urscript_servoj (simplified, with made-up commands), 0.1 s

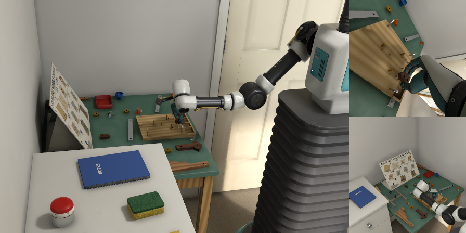R joints 36 0 58 -36 -103 74, 498 -331 68, -29 3 -96, 8 -99 -5, 24, tips 17 24 125, 24 64 125, 6 62 125, -10 42 59, -22 40 54. Torso joints 388. Base. Camera 952 1212 978, -23 -84 -49, -97 23 6
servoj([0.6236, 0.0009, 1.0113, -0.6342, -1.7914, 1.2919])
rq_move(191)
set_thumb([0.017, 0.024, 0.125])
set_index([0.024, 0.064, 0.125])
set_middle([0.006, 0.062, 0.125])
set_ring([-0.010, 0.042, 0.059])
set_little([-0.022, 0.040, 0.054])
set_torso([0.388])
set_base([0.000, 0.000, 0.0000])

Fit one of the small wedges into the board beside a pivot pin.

servoj([0.6183, 0.0009, 0.9816, -0.6306, -1.7610, 1.3140])
rq_move(231)
set_thumb([0.017, 0.032, 0.124])
set_index([0.023, 0.061, 0.124])
set_middle([0.006, 0.059, 0.124])
